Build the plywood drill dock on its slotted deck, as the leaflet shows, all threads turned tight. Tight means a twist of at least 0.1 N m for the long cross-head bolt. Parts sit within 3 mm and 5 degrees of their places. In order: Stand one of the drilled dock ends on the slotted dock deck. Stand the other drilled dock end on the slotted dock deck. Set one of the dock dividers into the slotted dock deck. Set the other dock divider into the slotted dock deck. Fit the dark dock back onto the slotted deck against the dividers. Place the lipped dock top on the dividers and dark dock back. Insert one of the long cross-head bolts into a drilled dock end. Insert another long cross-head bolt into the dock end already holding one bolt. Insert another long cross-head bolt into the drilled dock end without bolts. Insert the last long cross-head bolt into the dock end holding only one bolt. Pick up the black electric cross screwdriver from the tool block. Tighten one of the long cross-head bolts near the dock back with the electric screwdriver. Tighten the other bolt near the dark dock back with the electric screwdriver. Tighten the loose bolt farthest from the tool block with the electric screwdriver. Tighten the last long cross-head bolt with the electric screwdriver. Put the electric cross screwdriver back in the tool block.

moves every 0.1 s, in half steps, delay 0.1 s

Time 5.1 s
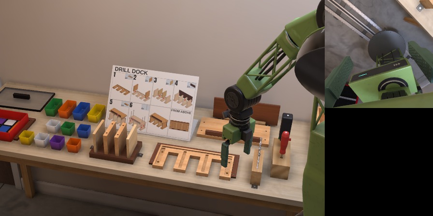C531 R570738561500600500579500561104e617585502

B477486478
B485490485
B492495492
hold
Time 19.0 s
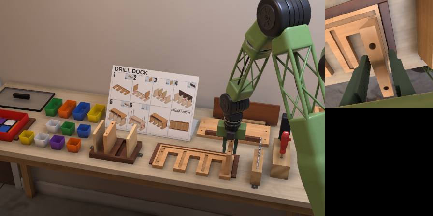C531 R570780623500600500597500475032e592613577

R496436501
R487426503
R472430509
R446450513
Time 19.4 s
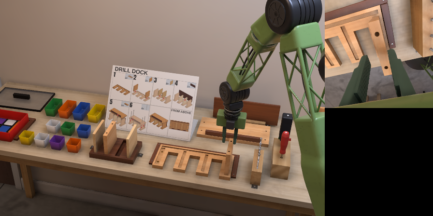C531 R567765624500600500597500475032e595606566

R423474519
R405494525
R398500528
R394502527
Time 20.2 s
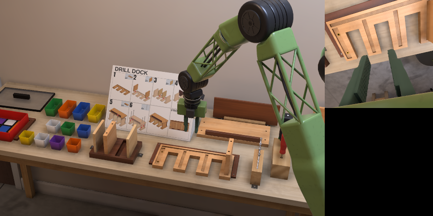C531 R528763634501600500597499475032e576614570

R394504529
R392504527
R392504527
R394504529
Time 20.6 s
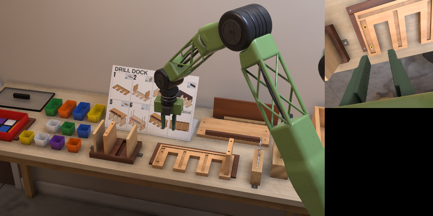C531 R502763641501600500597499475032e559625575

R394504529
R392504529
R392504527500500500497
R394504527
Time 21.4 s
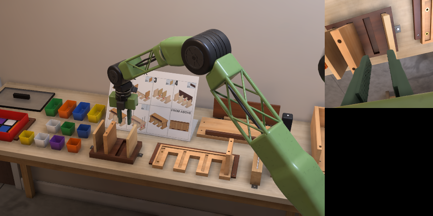C531 R456765653501600500597499475029e532650583

R429504520
R451502512
R470500506
R487498503
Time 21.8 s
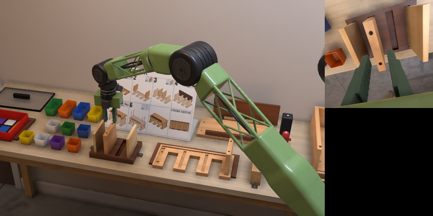C531 R445765656500600500597499475029e526658585

hold
hold
R502500500
hold
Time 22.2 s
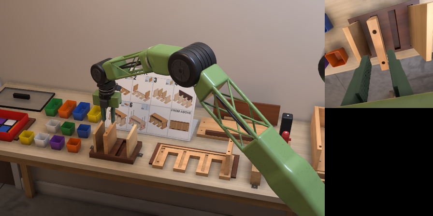C531 R444765656500600500597500475029e525659585

hold
R500506500
R500516500
R500532500
R502548500
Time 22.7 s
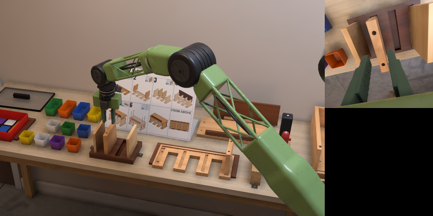C531 R444768656500600500597500475029e524660585

R502558500
R502560500
R500548500
R500534500
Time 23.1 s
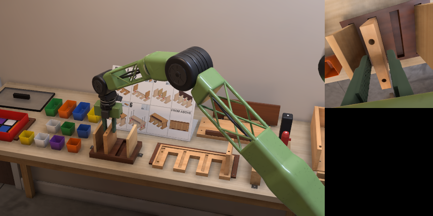C531 R444781656500600500597500475029e522666588

R500516498
hold
R500500500
R500500502500500500471
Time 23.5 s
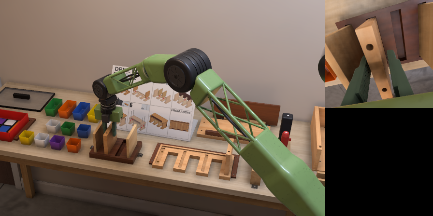C531 R444783656500600500597500475029e521666588

hold
hold
hold
hold
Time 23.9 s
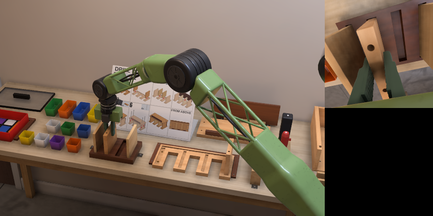C531 R444783656500600500597500475017e521667588

hold
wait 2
R500490498
R500476500
R500454500
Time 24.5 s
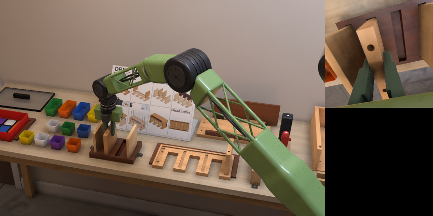C531 R444783656500600500597500475017e521666588

R500436500
R500414498
R504404499
R519408496498500498500
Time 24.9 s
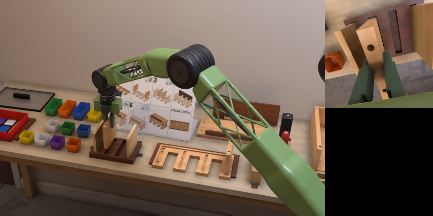C531 R444767656500600500597500475017e525658585

R539424490
R565446483497500495500
R586466477495500493500
R599484475495500493500
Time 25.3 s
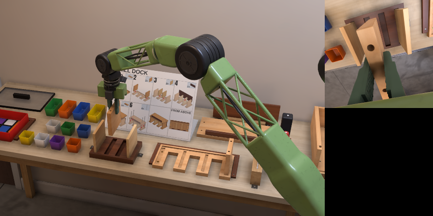C531 R455752653503600499597497475017e535646581

R606490473495500493500
R608494471495500493500
R606502473496500491500
R601520474496500491500
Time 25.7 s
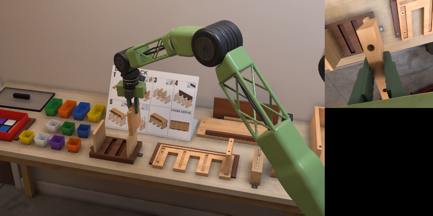C531 R477751647507600496596492475017e547634577

R591540476495500493500
R569564481495500495500
R548580487497500495500
R526582493
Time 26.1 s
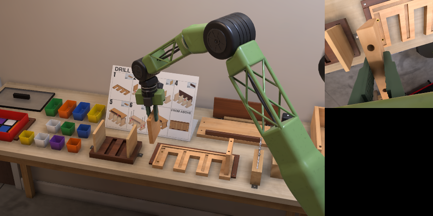C531 R495761643511599493596487475017e551632579

R511570496
R502548498
R500530500
R500510500
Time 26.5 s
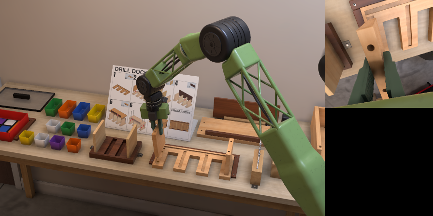C531 R497775642513599492596486475017e548637582

R500502500
hold
hold
R500504500
R498512502
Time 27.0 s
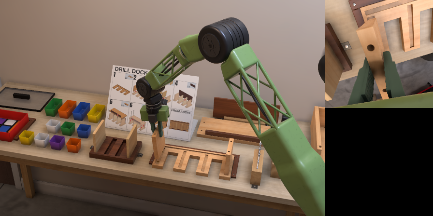C531 R497775642512599493596486475017e548637583

R498518502
R500520500
R500516498
R500512500
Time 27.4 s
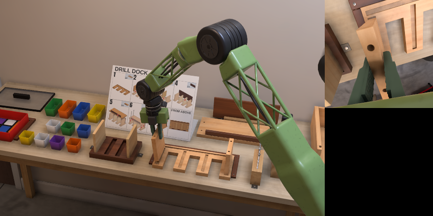C531 R497779642512599493596486475017e547639584

R500506500
R500504502
R499502504
R499500506
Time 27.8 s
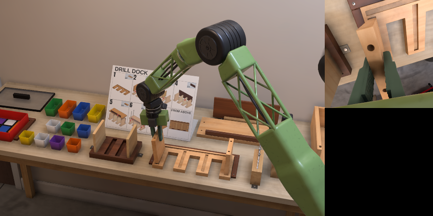C531 R497781642512599492596486475017e546640585

R501498504501500506500
R504498501503500513500
R506500499507500516500
R506502499507500514500
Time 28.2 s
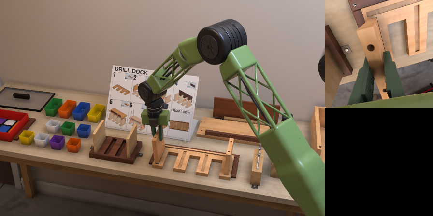C531 R497781643508599493596490475017e548639585

R504504499508500512500
R503506496507500507500
R500506498505500503500
R498506500504500501500
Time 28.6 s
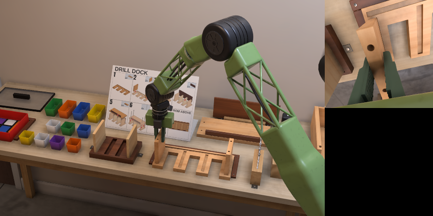C531 R499782642500600499597499475017e551635583

R498504500
hold
hold
R500500500500500500500
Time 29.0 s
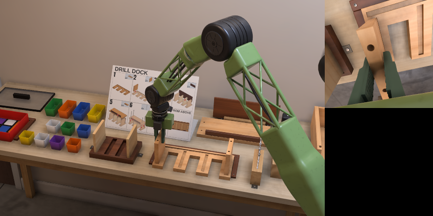C531 R499782642501600500597499475017e551635583

hold
hold
hold
R500500500500500500515
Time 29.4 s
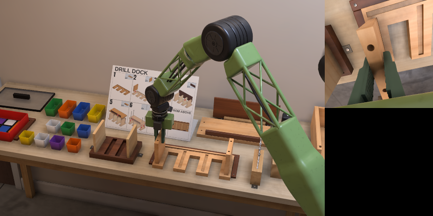C531 R499782642501600500597499475017e551635582

hold
hold
hold
hold
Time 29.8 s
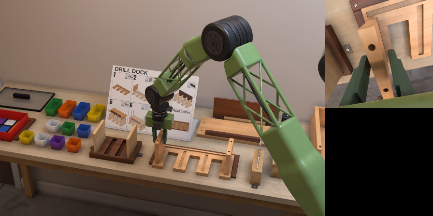C531 R498782642501600500597499475032e551635582

R500494500
R500484502500500502500
R500464502
R500444500
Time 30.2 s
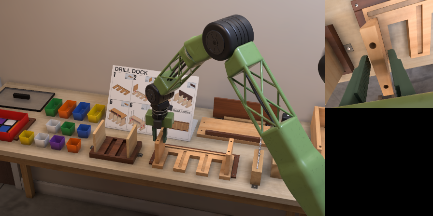C531 R498779642500600500597500475032e552633581

R492432500
R481428504500500500497
R461446510
R442466515
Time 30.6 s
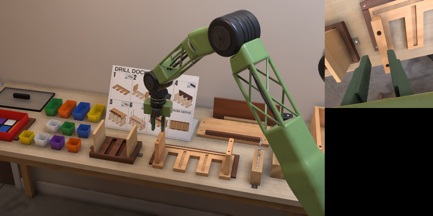C531 R494764643500600500597500475029e555629577

R420492520
R408506522500500500497
R412512521
R427510518
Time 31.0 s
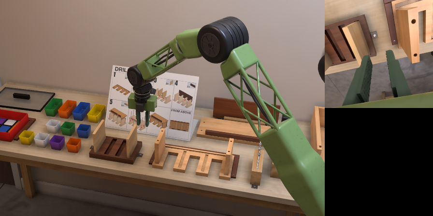C531 R476764647500600500597499475026e544637579

R448506514
R467506510
R485502505
hold
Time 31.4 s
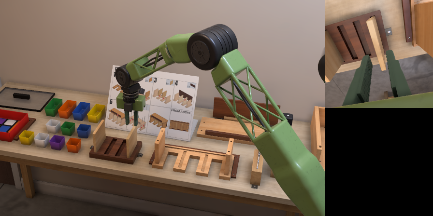C531 R468765649500600500597500475026e539642581

hold
hold
R500508500
R500520500
R498540500
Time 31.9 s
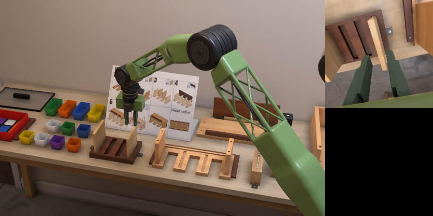C531 R468766649500600500597500475026e539642581

R498554498
R500558498
R500554500
R500544500
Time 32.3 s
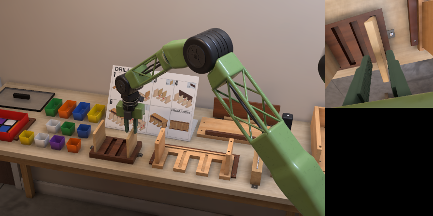C531 R468776649500600500597500475026e536647583

R500528500
R500510500
hold
R500502500500500500474
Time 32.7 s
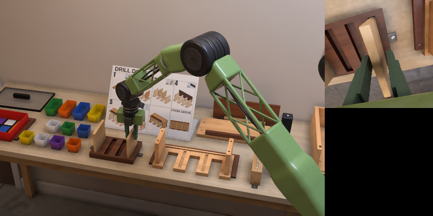C531 R468783649500600500597500475026e535650585

hold
hold
hold
hold
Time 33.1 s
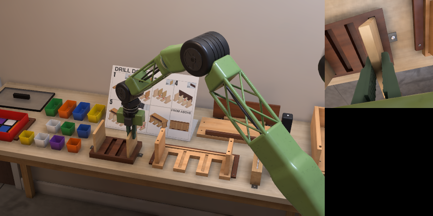C531 R468783649500600500597500475011e535650585

hold
hold
hold
R500490500
R500476500
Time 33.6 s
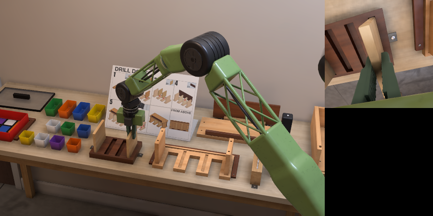C531 R468782649500600500597500475011e535650585

R500454500
R500436500
R500414500
R504402499
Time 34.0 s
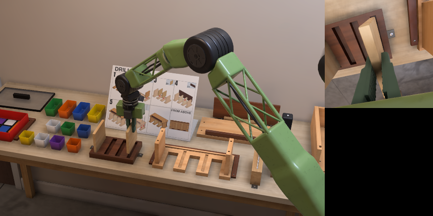C531 R468769649500600500597500475011e538644582

R515402497
R530414492498500498500
R554438487
R577464481499500496500
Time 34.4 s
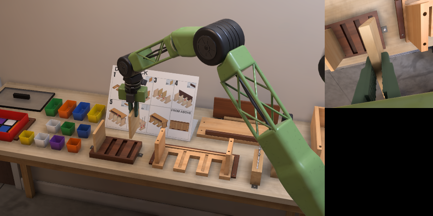C531 R474751648501600499597499475011e547633576

R595484476497500493500
R602498472495500493500
R606506471495500493500
R608506471
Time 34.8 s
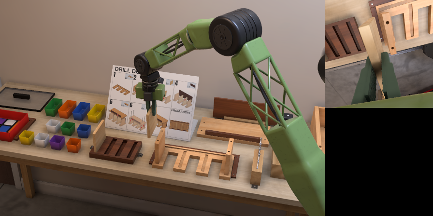C531 R496750642505600497597495475011e558624572

R606506473497500495500
R608504473495500493500
R608506473495500493500
R606508471497500493500
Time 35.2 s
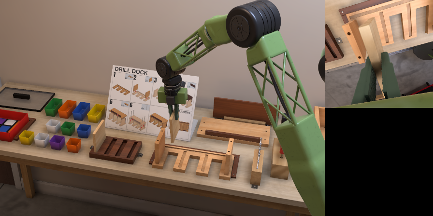C531 R519751636508600495596491475011e570616569

R604520472497500493500
R595534475495500493500
R577558481
R558574485499500496500
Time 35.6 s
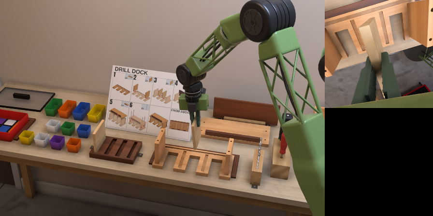C531 R539759631512599493596487475011e578613569

R535578491
R515570495
R504548499
R500530500
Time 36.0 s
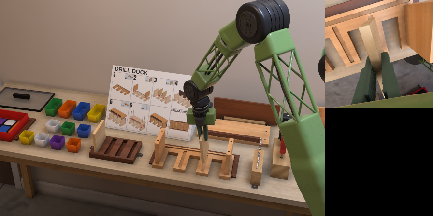C531 R544774629513599493596485475011e574619577

R500512500
hold
hold
R498506502
R498512502
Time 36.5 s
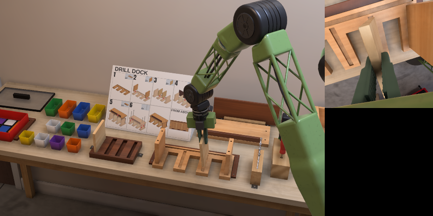C531 R544775629513599493596485475011e574619577

R500518502
R500518500
R500516500
R500510500
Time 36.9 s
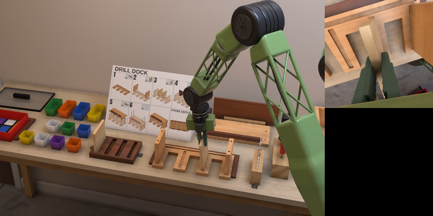C531 R544779630513599493596485475011e572622580

R500506500
R500506502
R499504504
R499500506
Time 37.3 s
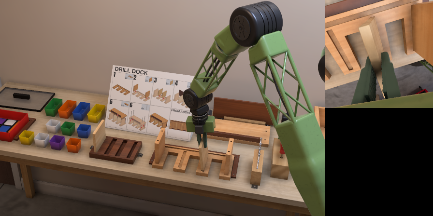C531 R544781630513599493596485475011e572623581

R501500504501500506500
R505500503505500513500
R508502502509500518500
R508502500509500516500
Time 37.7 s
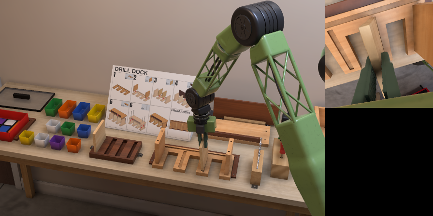C531 R545781630507600493596492475011e575621581

R506504501510500510500
R502506498509500506500
R500506500508500502500
R498506502506500501500
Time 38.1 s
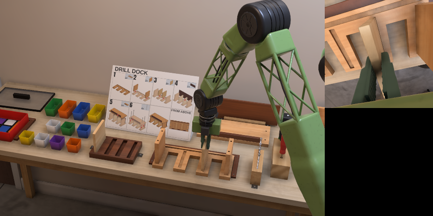C531 R546782629500600497597499475011e577620580

R498504502
hold
hold
R500500500500500500500
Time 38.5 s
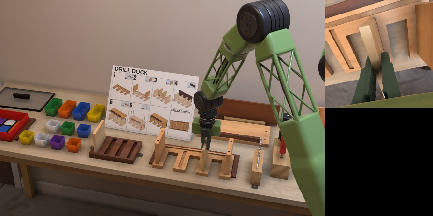C531 R546782629501600499597499475011e577620580

hold
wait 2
R500500500500500500515
hold
hold
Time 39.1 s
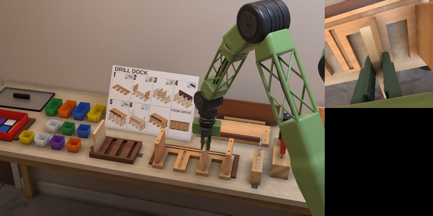C531 R546782629500600499597499475024e577620579

hold
R500498502
R500490502
R500474502
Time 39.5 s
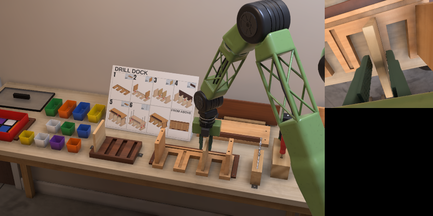C531 R546782629501600499597499475026e577619579

R500450502502500500500
R496432501
R485426503
R465434509
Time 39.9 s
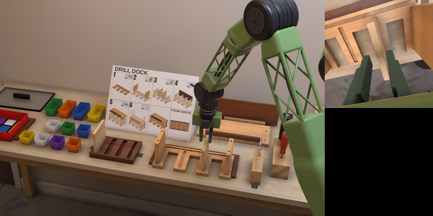C531 R545770630500600500597500475026e580614573

R441456517
R422478521
R405494525
R396500528
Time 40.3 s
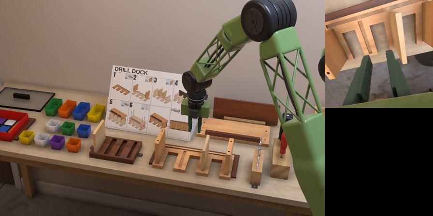C531 R529762634501600500597500475026e575615570

R392506527
R392506527
R392504529
R394504529
